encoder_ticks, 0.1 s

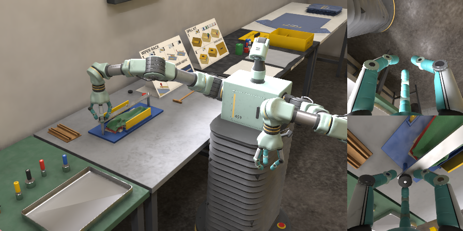R joints 121 18 112 68 23 91 -29, 435 -614 929, 0 0 -100, -31 95 0, 41, tips 0 -28 147, 25 14 147, -25 14 147. L joints 112 48 -87 117 -112 125 118, 405 221 971, 0 0 -100, 0 100 0, 31, tips 0 23 147, 20 -12 147, -21 -12 146. Torso joints 223. Base. Camera 1580 598 1822, -73 -50 -48, -57 82 0
3430,2252,3318,2820,2306,3078,1713,41,0,-28,147,25,14,147,-25,14,147,3318,2596,1062,3380,770,3473,3386,31,0,23,147,20,-12,147,-21,-12,146,223,0,0,2048

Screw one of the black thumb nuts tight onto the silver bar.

3488,2278,3409,2818,2217,3011,1401,41,0,-28,147,25,14,147,-25,14,146,3318,2596,1062,3380,770,3473,3386,32,0,23,147,20,-12,147,-21,-12,147,223,0,0,2048
